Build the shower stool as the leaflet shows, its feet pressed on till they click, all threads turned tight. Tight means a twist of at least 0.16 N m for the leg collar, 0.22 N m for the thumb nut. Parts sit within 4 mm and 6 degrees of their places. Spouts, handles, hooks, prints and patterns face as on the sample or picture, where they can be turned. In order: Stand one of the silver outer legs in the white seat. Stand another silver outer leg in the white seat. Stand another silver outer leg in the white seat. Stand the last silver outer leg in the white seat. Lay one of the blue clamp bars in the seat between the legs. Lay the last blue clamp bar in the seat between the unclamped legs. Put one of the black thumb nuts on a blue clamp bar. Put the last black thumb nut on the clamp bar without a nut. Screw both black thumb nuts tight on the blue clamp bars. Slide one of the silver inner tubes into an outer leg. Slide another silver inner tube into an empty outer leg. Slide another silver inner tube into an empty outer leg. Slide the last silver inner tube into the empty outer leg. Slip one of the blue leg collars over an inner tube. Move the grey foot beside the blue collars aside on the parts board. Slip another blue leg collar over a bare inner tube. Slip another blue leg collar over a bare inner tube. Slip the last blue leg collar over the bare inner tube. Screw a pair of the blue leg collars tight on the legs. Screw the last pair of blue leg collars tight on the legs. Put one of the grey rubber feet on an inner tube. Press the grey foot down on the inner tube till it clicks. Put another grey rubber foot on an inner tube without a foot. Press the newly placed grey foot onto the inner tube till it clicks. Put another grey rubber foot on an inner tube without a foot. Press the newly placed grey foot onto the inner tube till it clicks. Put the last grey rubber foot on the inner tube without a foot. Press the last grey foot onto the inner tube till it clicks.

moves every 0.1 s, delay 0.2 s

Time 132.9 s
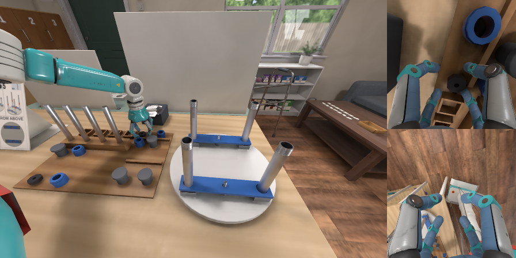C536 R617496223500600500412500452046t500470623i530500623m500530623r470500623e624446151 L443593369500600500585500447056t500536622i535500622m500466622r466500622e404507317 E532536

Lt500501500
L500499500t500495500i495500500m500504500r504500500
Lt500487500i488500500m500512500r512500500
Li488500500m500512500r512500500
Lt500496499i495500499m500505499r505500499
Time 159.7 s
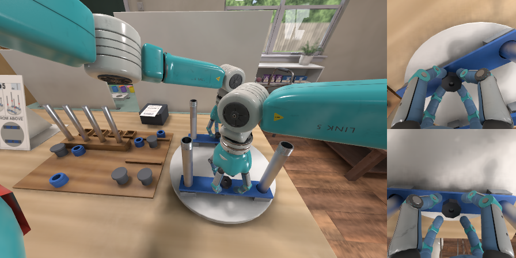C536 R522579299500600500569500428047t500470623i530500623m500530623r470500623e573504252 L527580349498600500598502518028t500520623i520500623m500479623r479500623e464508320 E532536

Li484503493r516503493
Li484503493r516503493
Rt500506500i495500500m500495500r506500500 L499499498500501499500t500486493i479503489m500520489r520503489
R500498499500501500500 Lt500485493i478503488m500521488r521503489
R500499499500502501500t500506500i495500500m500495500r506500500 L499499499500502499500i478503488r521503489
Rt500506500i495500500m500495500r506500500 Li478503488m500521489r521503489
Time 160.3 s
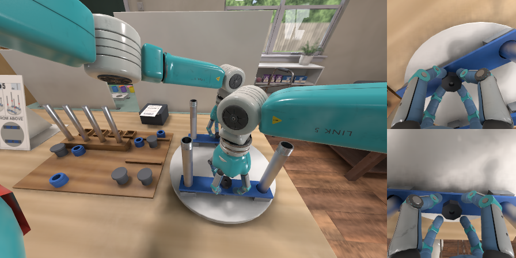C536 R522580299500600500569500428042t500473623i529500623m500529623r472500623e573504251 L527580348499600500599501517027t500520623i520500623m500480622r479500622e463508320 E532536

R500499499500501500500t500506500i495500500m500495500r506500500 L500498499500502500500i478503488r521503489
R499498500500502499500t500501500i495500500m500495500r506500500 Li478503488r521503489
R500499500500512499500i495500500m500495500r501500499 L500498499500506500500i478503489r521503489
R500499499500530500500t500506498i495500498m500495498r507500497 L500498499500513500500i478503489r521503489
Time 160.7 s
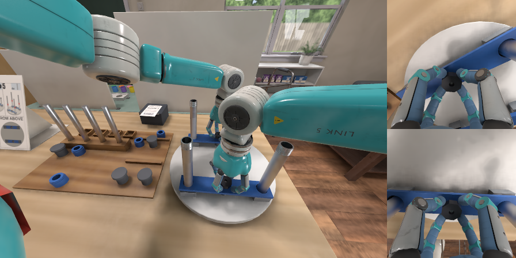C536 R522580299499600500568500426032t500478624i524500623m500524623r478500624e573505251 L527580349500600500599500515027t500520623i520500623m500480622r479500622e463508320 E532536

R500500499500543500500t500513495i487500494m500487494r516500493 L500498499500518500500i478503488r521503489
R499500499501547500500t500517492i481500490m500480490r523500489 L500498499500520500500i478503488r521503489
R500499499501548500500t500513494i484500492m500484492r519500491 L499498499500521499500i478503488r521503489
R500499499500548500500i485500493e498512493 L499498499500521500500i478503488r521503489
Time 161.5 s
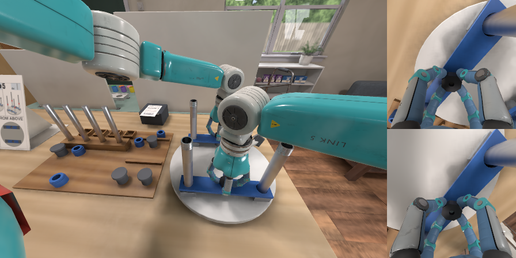C536 R522580299500600500471500404028t500480623i521500623m500521623r479500623e572510248 L527580348500600500595500470027t500520623i520500623m500480622r479500622e463506321 E532536

Li478503488r521503489
Rt500506497i492500497m500492497r509500496 L499498498t500492496i488502495m500511495r511502495
R500498499500499500500t500501500i499500500m500499500r501500500 L499497497500499500500t500501500i499500500m500501500r501500500
R499498499500486500500t500499500i501500500m500501500r499500500 L499497497500487500500t500502500i501500500m500499500r499500500
R499498499500465499500t500497500i503500500m500503500r498500500 L499497498500465500500t500502500i502500500m500498500r497500500
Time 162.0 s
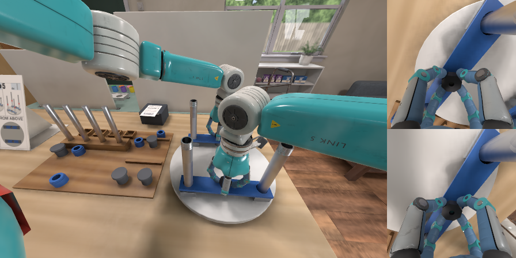C536 R522580299499600500468500405030t500479623i522500623m500522623r478500624e572511248 L527580348500600500595500469029t500521623i521500623m500479623r479500623e462506321 E532536

R499498499500450499500t500496500i504500500m500504500r497500500 L499498498500449500500t500503500i503500500m500497500r496500500
R499499499500445500500t500496500i504500500m500504500r496500500 L499499498500444500500i502500499
R500499499500444501500i502500500m500502500 L499499499500444500500t500502500r498500500
R500498499500444501500 L499499500501444500500e501509495
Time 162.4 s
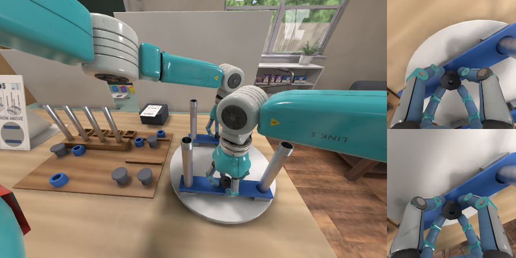C536 R522580299500600500531500405037t500475624i525500623m500526623r475500624e573507250 L527580348500600500595500533035t500524623i525500624m500476623r475500623e462508320 E532536

R500498499500444500500r499500499 L499499499501444501500i501500500
R500499499500444499500 L499499499500444500500t500501500m500499500
R499499499500444500500 L500498500500444500500r499500500
R499498500499444500500 L499499499501444500500i501500500
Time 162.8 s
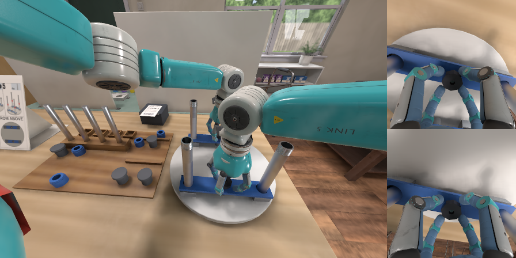C536 R522580299500600500591500458039t500474624i526500623m500526623r474500623e573502252 L527580348500600500540500592037t500526623i526500623m500475623r475500623e462511318 E532536

R500498500500457500500i501500500 L499499499501457500500m500499500
R500498499500479500500 L500498499500479500500
R500499499500494500500 L500498499
hold
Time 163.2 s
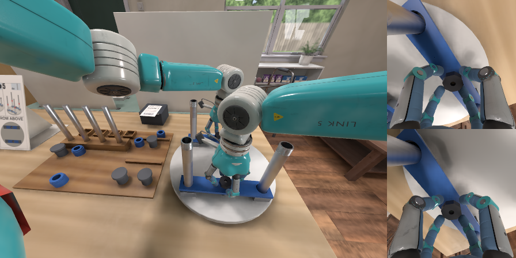C536 R522580299500600500599500516039t500474624i526500623m500526623r473500623e573500254 L526580348500600500483500599039t500526623i526500623m500474623r474500623e462513317 E532536

L499499499500500500500
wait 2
L500498500
R499499498
hold
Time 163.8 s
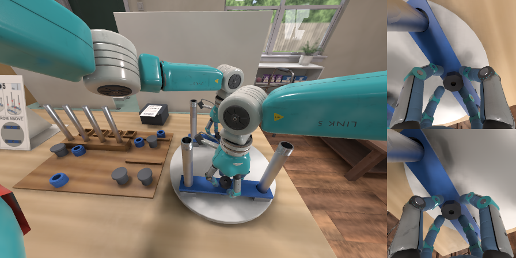C536 R522580299500600500598500517039t500474624i527500623m500526623r473500623e573500254 L526580348500600500481500598039t500526623i526500623m500474623r474500623e462513317 E532536

hold
hold
R500498500500501500500t500506499i495500500m500495500r504500500 L501498499500501500500t500495500i495500500m500505500r504500500
L502498500
R500498499500502500500t500506500i495500500m500495500r504500500 L501498500500502500500t500495500r504500500
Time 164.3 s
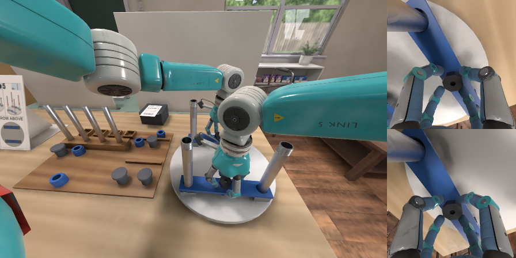C536 R522580299500600500598500517039t500474624i527500623m500526623r473500623e573500254 L527580348500600500481500598039t500526623i526500623m500474623r474500623e462513317 E532536

R500499499500506500500t500501500i495500500m500495500r505500500 L500498499500506500500t500501500i495500500m500505500r504500500
R500499499500524500500i499500500m500500499e501507497 L500498499500524500500i499500500m500505500r504500500
R500499499500543500500t500500499m500500499r502500500 L500499499500543500500i501500500m500502500r499500500
R500499499500553500500t500508497i490500496m500490496r507500497 L500499500500553500500t500491497i491500496m500507497r507500497
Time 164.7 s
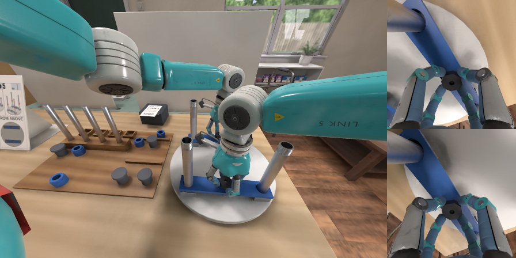C536 R522580299500600500600500509031t500478624i523500624m500523624r478500623e573501253 L527580348500600499490501599032t500524624i522500624m500479623r478500623e463512317 E532536

R500499500500555500500t500514494i481500491m500482492r515500493 L500498500500555499500t500485494i481500491m500516491r516500492
R500499500500556499500t500518492i475500487m500476489r521500489 L500498500500556499500t500482492i475500487m500522487r522500488e499496503
R500498499501556499500m500478489r521500489 L500498500500556500500r520500489
R500498499501556500500e500511494 L501497500500556500500r519500490
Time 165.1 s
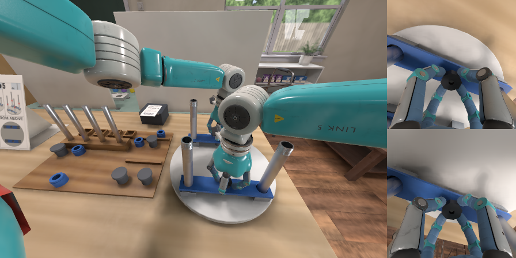C536 R522580299499600500584500445028t500479623i522500623m500521622r480500623e573503252 L527580348500600500554500584029t500522623i523500623m500480623r480500622e463510319 E532536

R500498499500555500500 L501497501500556500500m500521489
R501498499500555500500 L502497501500556499500
R501498499500552500500 L502497500499552499500
R501498499500533500500 L502497500500533500500
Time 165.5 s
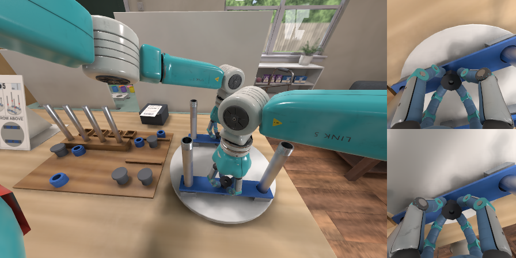C536 R522580299500600500517500401027t500479623i521500623m500520623r480500622e573508250 L527580348499600500598501518027t500522623i522500623m500481622r481500622e463508320 E532536

R500498499500513500500 L502497500500512500500
hold
hold
L500498499500500500500
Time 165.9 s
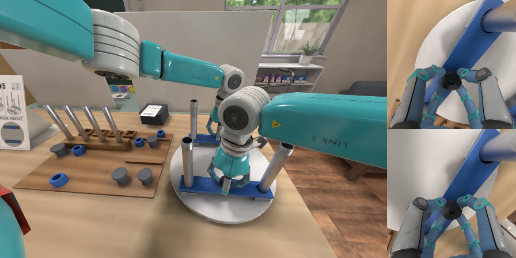C536 R522580299499600500467500406027t500479623i521500623m500520623r480500622e573510248 L526580348499600500595501469028t500522623i522500623m500481622r481500622e463506321 E532536

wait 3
R500498499500498499500t500514493i480499490m500482491r518499491 L501498499500499500500t500486493i479499490m501518491r516499492
R500498499500494499500t500506498i491500497m500492497r508500497 L503497499500495500500t500494498i491500497m500508497r507500498
R500498499500476500500t500499500i501500500m500501500r499500500 L503497500501476500500t500501500i501500500m500499500r499500500
R500498499500456500500t500498500i502500500m500502500r498500500 L502497500501456500500t500502500i502500500m500499500r499500500
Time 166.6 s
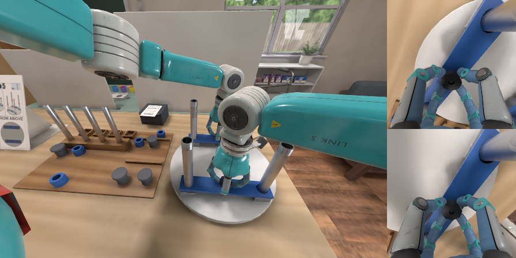C536 R522580299500600500469500405027t500479623i521500623m500520623r480500622e572510249 L526580348500600500595500470028t500522623i522500623m500481622r481500622e463506321 E532536

R500499499500446500500t500497500i503500500m500503500r497500500 L501498499500446499500t500503500i503500500m500498499r498500499
R500499499500444500500t500497500i504500500m500504500r497500500 L500499499500443499500t500503500i503500500m500499499r498500499
R500499499500444500500t500497500m500503500r497500500 L500499499501444500500
R500498499500444500500 L500499499501444501500
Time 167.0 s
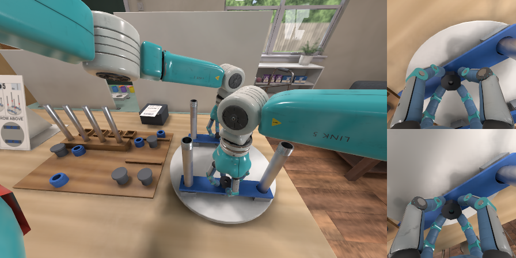C536 R522580299500600500521500402033t500477623i524500623m500523623r477500623e573507250 L527580348500600500598500522033t500524623i524500623m500477623r478500622e463507320 E532536

R500498499499445500500r498500500 L499499499500444500500
R499499499499445500500m500501500 L499499499500444500500e500509494
R499499500500444500500 L499498499500444500500m500498500r498500501
R499498499500447500500r499500500 L499499499501448500500m500497501
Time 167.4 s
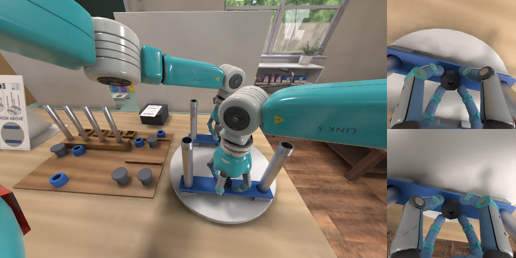C536 R522580299500600500591500458038t500474623i527500624m500526623r474500623e573501253 L527580348500600500540500592036t500526623i526500623m500477622r477500622e463510318 E532536

R500498499500467500500 L500498499501467500500t500501500r498500501
R500499499500488500500 L499499499500488500500r498500501
L499498499500498500500m500499500
hold
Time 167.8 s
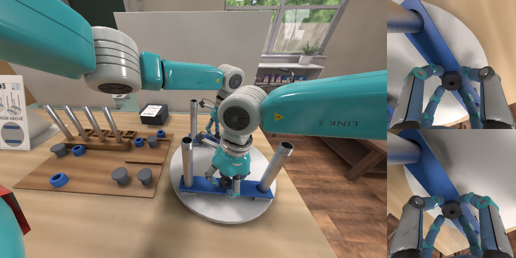C536 R522580299500600500599500516039t500474623i527500624m500526623r474500623e573499254 L527580348500600500483500599038t500526623i526500623m500474623r475500623e463512317 E532536

hold
R499498500500501500500t500505500i495500500m500496500r504500500 L500499500500501500500t500496500i496500500m500504500r504500500
Rt500506500i494500500r505500500 Lt500495500i495500500m500505500r505500500
R500499500500502500500t500506500i494500500m500495500 L500498500500502500500t500495500i495500500m500505500r505500500
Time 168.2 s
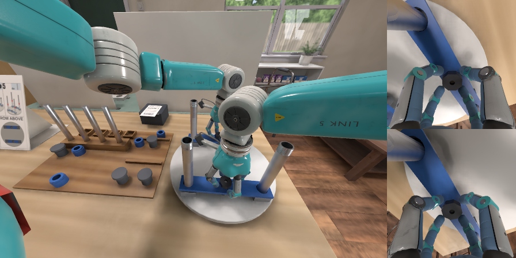C536 R522580299500600500599500517037t500475623i526500624m500526623r474500623e573499254 L527580348500600500481500598038t500526623i526500623m500474623r474500623e463512317 E532536

R500499500500506500500i494500500m500495500r505500500 L499498500500506500500t500495500i495500500m500505500r505500500
R500499500500524500500t500500499i499500499m500495500r505500500 L500499499500524500500t500501500i499500500m500505500r505500500
R500499499500543500500t500505498i494500497m500496498r504500498e501509496 L500499499500543500500t500497499i495500498m500505498r506500498
R500499499500553500500t500511495i486500493m500488494r512500494 L500499499500553500500t500490495i486500493m500513493r514500493
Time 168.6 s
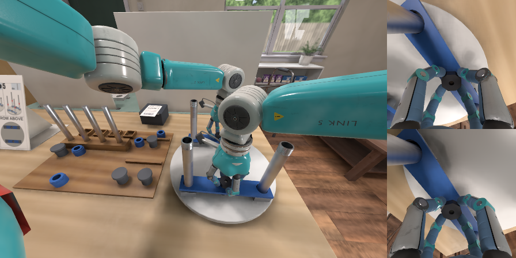C536 R522580299500600500600500509030t500478624i522500624m500522623r478500623e573499254 L527580349500600500490500599030t500522624i522500624m500478624r478500624e463512317 E532536

R500499499501555500500t500514494i482500492m500484492r516500492 L500498500499555500500t500484493i477500489m500520489r520500489
R500498499501556500500m500485493 L500498500499556500500t500484492i476500487m500522488r522500488
R500498499500556500500 L500497500500556500500i477500488
R499498499500556500500 L500497500500556499500
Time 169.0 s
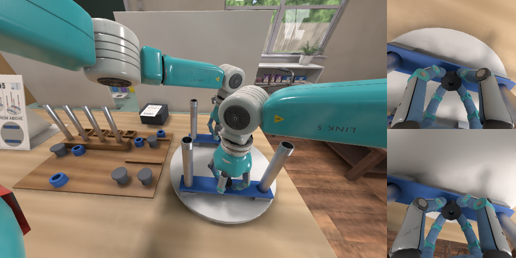C536 R522580299500600500578500437028t500479623i520500623m500521623r479500623e573503252 L527580348500600499562501579027t500521623i521500623m500480623r480500623e463509319 E532536

R499498499500555499500e497511494 L500497500500556499500
R499498499500555500500 L501497500500556500500
R500498499500552500500 L501497500500552500500e502497501
R500498499500533500500 L501497500500533500500
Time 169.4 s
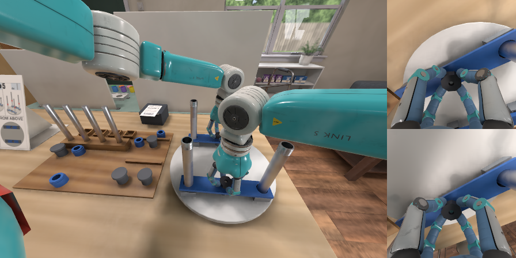C536 R522580299500600500507500400028t500479623i520500623m500521623r479500623e573507250 L527580348500600500600500508027t500520622i521500623m500480623r480500623e463507321 E532536

hold
R500498500500502500500
L501497499500500499500
hold
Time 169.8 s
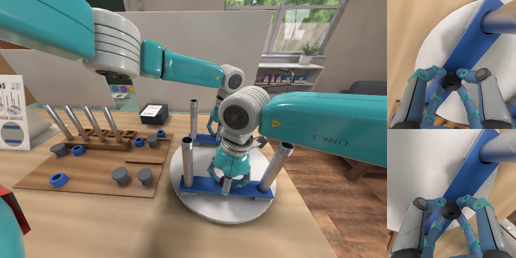C536 R523580299500600500468500405028t500479623i520500623m500521623r479500623e573510249 L527580348499600500595501469027t500520622i521500623m500480623r480500623e463506321 E532536

hold
Rt500509496i488499495m500488495r512499495 L501497499500499500500t500489495i483500492m500517492r517500492
R500498499501495500500t500503499i496500499m500496499r504500499 L501497499500495500500t500496499i494500498m500506498r506500498
R500498499501476500500t500499500i501500500m500501500r499500500 L501497499500476500500t500501500i501500500m500499500r499500500
R500499500500456499500t500498500i502500500m500502500r498500500 L501498499501455500500t500502500i502500500m500498500r498500500
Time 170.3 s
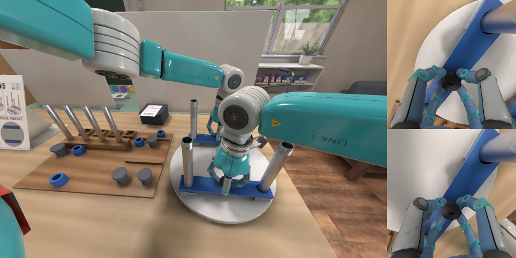C536 R523580299500600500467499405028t500480623i520500623m500521623r479500623e572510249 L527580348500600500595500469027t500521622i521500623m500480623r480500623e463506321 E532536

R500499500500446499500t500497500i503500500m500503500r497500500 L501498499501445500500t500503500i503500500m500497500r497500500
R499499499499444500500t500496500i504500500m500503500r496500500 L500498499500444500500t500503500i503500500
R500498499499444500500 L499499499500444500500m500499499r498500499
R499498499500444500500r499500500 L499499499501444500500
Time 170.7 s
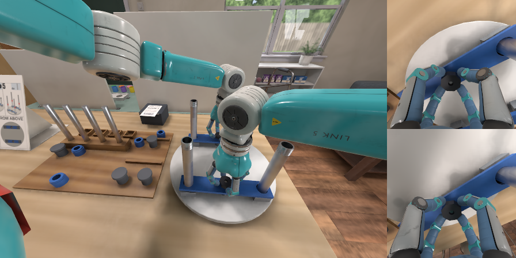C536 R522580299500600500521500402033t500477623i523500623m500524623r476500623e573506251 L527580348500600500597500523033t500523623i524500623m500476623r477500623e463507320 E532536

R500499499500444500500m500501500 L499499499501444500500e500509494
R500499499500444500500m500501500r499500500 L499499499500444500500t500501500m500499500r498500500
R500498499500445500500i501500500 L499499499500444500500i501500500
R499499499499448500500 L499499500501448500500t500501500m500499501
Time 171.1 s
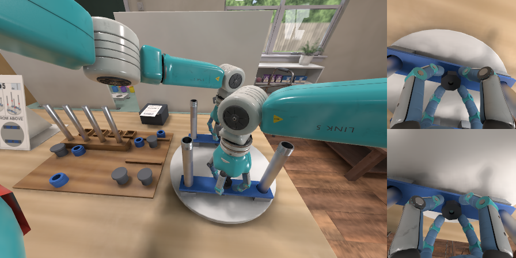C536 R522580299500600500586500449038t500474624i526500623m500526623r474500623e573502253 L527580348500600500549500587036t500525623i526500623m500475623r476500623e463509319 E532536

R499499499499467500500 L500499499501467500500t500501500r499500500
R499499499500488500500 L499499499500488500500m500499500
R500498499
hold
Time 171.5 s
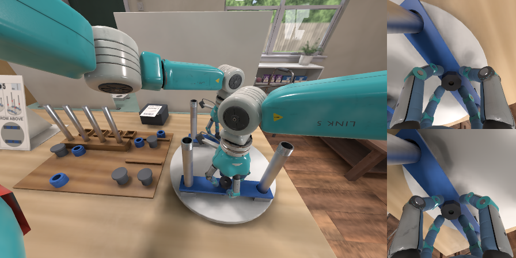C536 R522580299500600500599500516039t500474624i527500624m500526623r473500623e573499254 L527580348500600500483500599039t500526623i526500623m500474623r474500623e463512317 E532536

Rt500505500i495500500m500496500r504500500 Lt500496500i495500500m500504500r503500500
Rt500506500i494500500m500495500r505500500 L500498499r504500500
R500499499500501500500t500506500i494500500m500495500r505500500 L500498499500501500500t500495500i495500500m500504500
R500499499500502500500t500501500i494500500m500495500r505500500 L500498499500502500500t500495500i494500500m500505500r504500500
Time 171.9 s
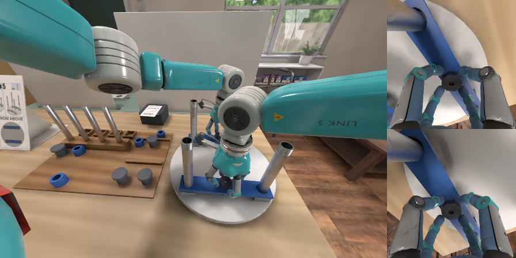C536 R522580299500600500599500517037t500475624i526500624m500526623r473500623e573499254 L527580348500600500481500598038t500526623i526500623m500474623r474500623e463512317 E532536

R501499500500506500500t500500499i499500499m500499500r505500500 L500498499500506500500t500501500i499500499m500505500r504500500
R501499499500524500500t500506498i493500497m500495498r505500498e502507497 L500498499500524500500t500497499i495500498m500504499r503500499
R500499499500544500500t500513495i485500493m500487494r513500494 L500498499500544500500t500490496i486500494m500512495r511500495
R500499500501553500500t500515494i482500492m500483492r516500492 L500498500500553500500t500484493i478500489m500518490r518500491
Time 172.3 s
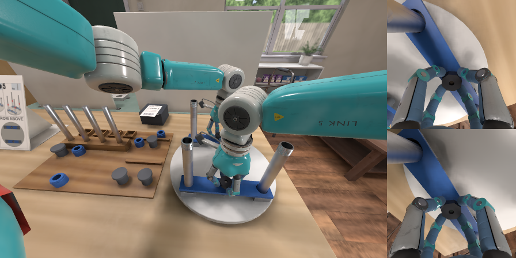C536 R523580299500600500599500513032t500477624i522500624m500522624r478500624e573499254 L527580348500600500485500599031t500523624i522500624m500478624r477500623e463512317 E532536

R500498500501555500500t500515493i481500491m500483492r516500492 L500498500500555500500t500483491i476500487m500521488r521500489
R500498499501556500500t500515493i481500491m500482491r517500491 L500498499500556500500t500484492i477500488
R500498500500556500500t500513494i483500492m500485493r515500493 L501497499499556500500t500487494i481500491m500517492r517500492
R500498500500555500500t500514494i482500492m500484493r516500493 L501497499499556500500t500490495i484500493m500514493r513500494
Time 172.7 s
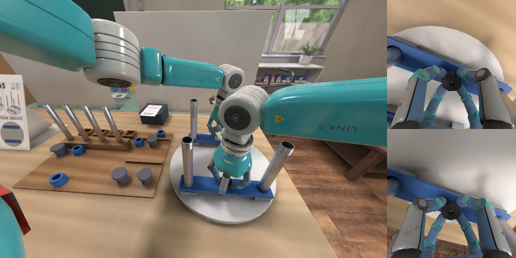C536 R523580299500600500584500445028t500479624i521500623m500520623r479500623e574503252 L527580348500600500554500584027t500521623i520500623m500480623r480500622e463509319 E532536

R501498500500555500500t500515493i480500490m500481491r518500491e498511494 L501497499500556499500
R501498500500556500500t500517491i478500488m500479489r520500489 L501497499500556499500t500488495i482500492m500516492r516500493e500497502
R500498500500552499500i477500488m500478488r522500488 L501497499499552500500t500486493i479500489m500519490r518500491
R501498500501533499500 L501497499499533500500t500488495i482501492m500516492r516501493
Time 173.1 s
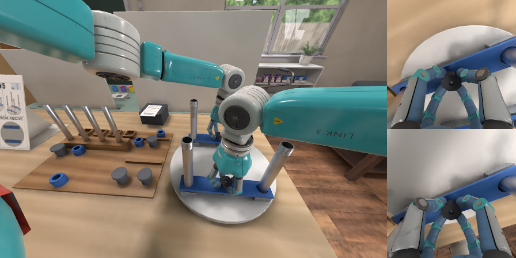C536 R523580299500600500517500401027t500479623i520500623m500520623r479500623e573507250 L527580348500600500598500518028t500521623i521500623m500480623r480500622e463506321 E532536

Rr521500489 L501497499500512500500t500486493i480501489m500519490r518501491
R501498499500502500500 Lt500485493i478501489m500521489r520501490
hold
R500499499 Li478501489
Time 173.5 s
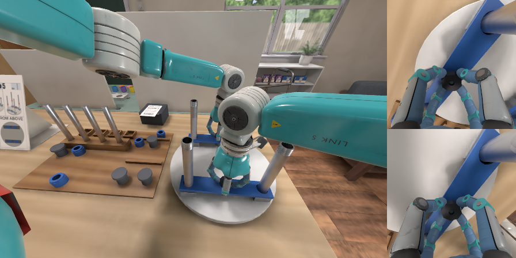C536 R523580299500600500467500405027t500480623i520500623m500520623r479500623e573509249 L527580348500600500595500469027t500521623i520500623m500480623r479500622e463505321 E532536

Li478501489
hold
hold
R500499499500500500500
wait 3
Rt500516492i479500489m500479489 Lt500486493i479501489m500520489r519501490
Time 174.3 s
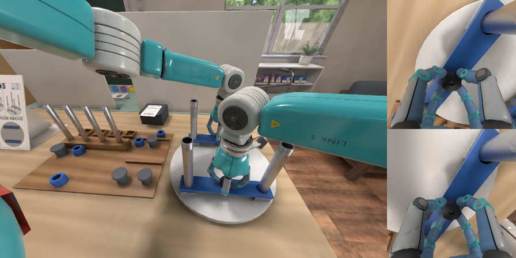C536 R522580299500600500467500406027t500480623i520500623m500520622r479500623e572509249 L527580348500600500595500469027t500521623i520500623m500480623r480500622e463505321 E532536

R500498499500499500500t500508497i489500496m500490496r510500496 Lt500493497i490500496m500510496r510500496
R501498500501495500500t500499500i500500501m500500501r500500501 L501497499500495500500t500501500i500500501m500500501r500500501
R501498500501476500500t500498500i501500500m500502500r498500500 L501497499500476500500t500502500i502500500m500498500r498500500
R501498500500456500500t500497500i502500500m500502500r498500500 L500498499501455499500t500503500i502500500m500498500r497500500
R501499500500446500500t500497499i503500499m500503499r497500499 L500499499501445500500t500503500i503500499m500498499r497500499
R500499499500445500500i504500499m500503499r497500499 L499499499500444500500m500499499
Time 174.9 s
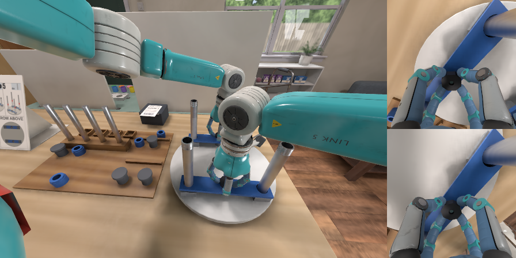C536 R523580299500600500482500402031t500477624i522500624m500522623r478500624e573508249 L527580349500600500598500482031t500522623i522500624m500477624r478500623e464506321 E532536

R499498498500444500500t500498500 L499499499500444500500r499500500
R499498499500444500500i502500500m500501500 L499499499500444500500
R499498500500444500500m500501500 L499499499500444500500i502500500m500499500
R500499499499444500500t500499500i501500500 L499499499501444500500t500501500r499500500e500509495
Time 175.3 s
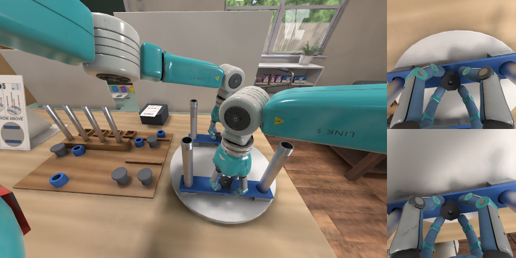C536 R523580299500600500558500419037t500475623i525500623m500525622r474500623e573504252 L527580348500600500580500560036t500525623i525500623m500475623r475500622e463507320 E532536

R499499499499444500500m500501501r500500501 L499498499501444500500m500499500
R499499499500448500500 L499499499500448500500t500501500m500499500
R499498500500467500500 L499498500500467500500
R500498499500488500500 L500499499500487500500r499500500
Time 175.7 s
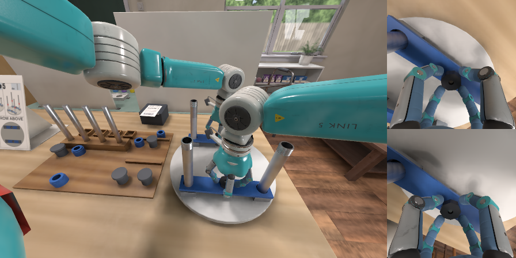C536 R523580299500600500599500488039t500473623i526500623m500526623r473500623e573500253 L527580348500600500511500599038t500526623i526500623m500475623r475500623e463511318 E532536

hold
hold
Rt500504500i496500500m500495500r505500500 L499499499500501500500t500496500i496500500m500504500r503500500
R499499499500501500500t500505500m500494500r506500500 L500499499500502500500r504500500
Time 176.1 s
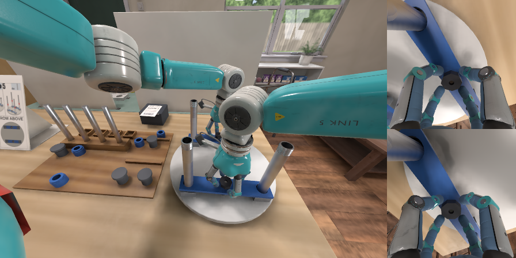C536 R523580299500600500598500517040t500473623i526500623m500527623r474500623e573499254 L527580348500600500480500598039t500526623i526500623m500474623r474500623e463511318 E532536

R499499499500502500500t500505500i496500500m500494500r506500500 L500499499500502500500t500496500i496500500m500504500
R499499499500506500500t500505500i495500500m500494500r506500500 L500499499500506500500t500496500i495500500m500504500r504500500
R500499499500524500500t500500499m500499500r501500500 L500499499500524500500t500501500m500504500r504500500
R500499499500544500500t500504498i495500498m500493497r507500497e501509496 L500498499500544500500t500501500i501500500m500505500r504500500
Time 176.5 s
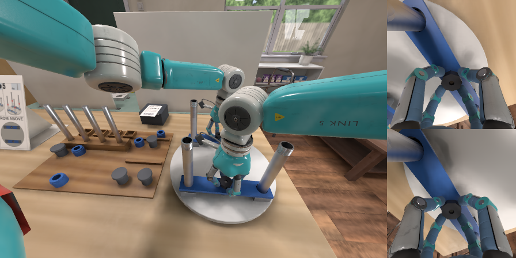C536 R523580299500600500599500516031t500477623i523500623m500522624r478500624e573499254 L527580348500600500482500598032t500523623i523500623m500477623r477500623e463511318 E532536

R500499499501553500500t500510495i486500493m500484492r516500492 L500498499500553500500t500495498i494500498m500505498r504500498
R500499499501555500500t500513495i484500492m500482491r518500491 L500498500500555500500t500488495i485500493m500512494r512500494
R500499500500556500500t500512495m500484492 L500498500500556500500t500486494i481500491m500515492r514500493
R500498500500556500500r516500492 L500498500500556500500t500488495i483500492
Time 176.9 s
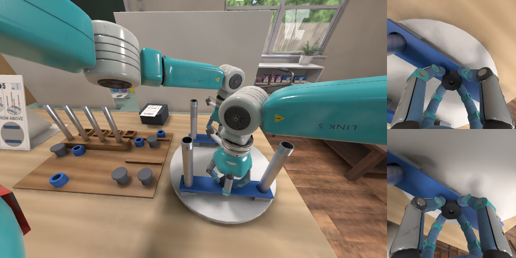C536 R523580299500600500593500463029t500478623i522500623m500520623r480500623e573502253 L527580348500600500535500594031t500524623i523500623m500479623r479500623e463509319 E532536

R500498500500556499500 L501498500499556500500
R500498500500556500500t500512495i484500493m500483492r518500492e499511494 L501497500499556500500
R501498500501555500500i483500492m500482491r518500491 L501497499500556499500t500488495i481500492m500517492r515500493
R501498499501552500500t500513494i482500491m500481490r520500490 L501497499500552499500t500486494i479500490m500520490r518500492
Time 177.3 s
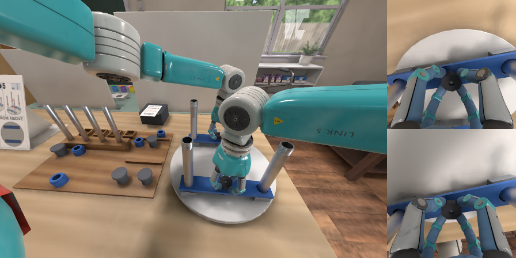C536 R522580299500600500536500407028t500479623i521500622m500520623r480500623e573505251 L527580348499600500593501538028t500521623i521500623m500480623r480500622e463507320 E532536

R501498499500533499500t500514493i481500490m500480489r521500489 L501497499500533500500t500485493i477500488m501522488r520500490
Rt500516492i479500489m500478488r523500487
R501498499500502500500r523500488
Rt500515493
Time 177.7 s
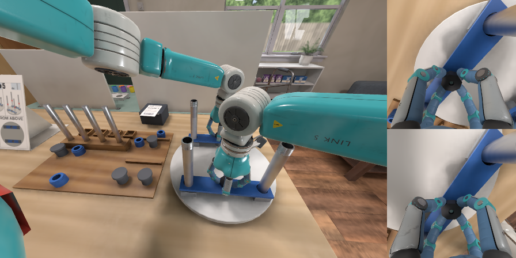C536 R522580299500600500469500405028t500479623i521500622m500520623r480500623e573509249 L527580348500600500596500470028t500521623i521500623m500480623r480500622e463505322 E532536

Rt500512495i484500493m500483492r518500492 Lt500488495i483500492m501516492r515500493
R501498499500499499500t500504499i494500498m500494498r506500498 Lt500496499i494500498m500506498r505500498
R501498499500495499500t500499500i501500500m500501500r499500500 L501498499500495499500t500501500i501500500m500499500r499500500
R501498499500476500500t500498500i502500500m500502500r498500500 L501498499500476499500t500502500i502500500m500498500r498500500e501506497
